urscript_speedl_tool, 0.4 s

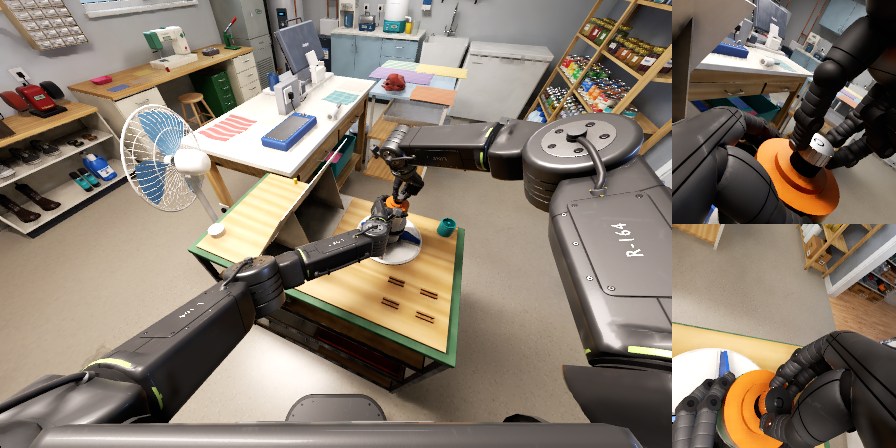R 192 456 509, -15 99 -9, 84 17 51, 18, tips 13 24 104, 20 55 105, 5 55 105, -8 36 47, -18 35 42. L 189 497 508, 81 36 47, 50 0 -86, 69, tips 12 2 105, 18 -79 105, 4 -81 105, -11 -78 102, -23 -76 91. Base. Head 0 49. Camera 668, 0 75 66, 100 0 0

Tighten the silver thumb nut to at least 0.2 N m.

speedl(in_tool([-0.001, -0.001, 0.000, 0.00, 0.10, 0.64]), a=5) # right
rq_move(245) # right
set_thumb([0.000, 0.000, 0.000]) # right
set_index([0.000, 0.000, 0.000]) # right
set_middle([0.000, 0.000, 0.000]) # right
set_ring([0.000, 0.000, 0.000]) # right
set_little([0.000, 0.000, 0.000]) # right
speedl(in_tool([0.000, 0.000, 0.000, 0.00, 0.00, 0.00]), a=5) # left
rq_move(39) # left
set_thumb([0.000, 0.000, 0.000]) # left
set_index([0.000, 0.000, 0.000]) # left
set_middle([0.000, 0.000, 0.000]) # left
set_ring([0.000, 0.000, 0.000]) # left
set_little([0.000, 0.000, 0.000]) # left
set_base([0.000, 0.000, 0.000])
set_head([0.00, 0.00])
